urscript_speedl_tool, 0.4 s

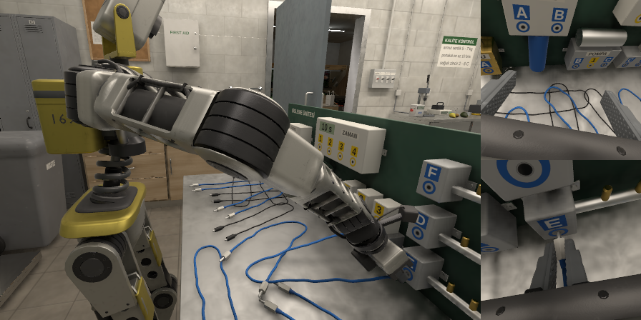R 334 372 430, 65 74 14, 21 0 -98, 12. L 68 191 1019, 82 56 -10, -12 0 -99, 110. Base. Camera 445, 0 29 96, 100 -1 0

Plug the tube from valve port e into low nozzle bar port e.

speedl(in_tool([0.034, -0.003, 0.018, 0.00, 0.05, 0.00]), a=5) # right
rq_move(254) # right
speedl(in_tool([0.000, 0.000, 0.000, 0.00, 0.00, 0.00]), a=5) # left
rq_move(0) # left
set_base([-0.001, 0.000, -0.002])
